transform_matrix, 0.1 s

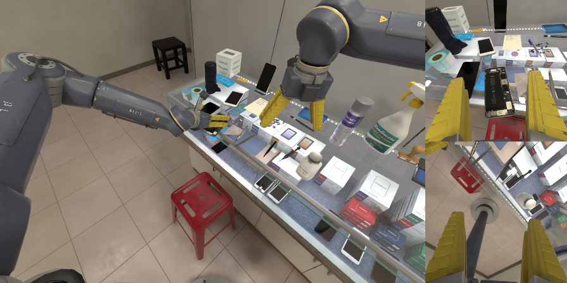R 507 -146 1142, 0 0 -100, 4 -100 0, 110. L 725 90 979, 78 -43 -46, -48 -88 1, 110. Camera 99 11 1485, 68 9 -73, 14 -99 0
right matrix: 0.999 0.039 -0.001 0.507 0.039 -0.999 0.001 -0.146 -0.001 -0.001 -1.000 1.142; gripper: 0.110
left matrix: 0.407 -0.477 0.779 0.725 -0.215 -0.879 -0.426 0.090 0.888 0.005 -0.460 0.979; gripper: 0.110

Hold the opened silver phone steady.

left matrix: 0.424 -0.438 0.792 0.728 -0.203 -0.899 -0.388 0.097 0.882 0.003 -0.471 0.974
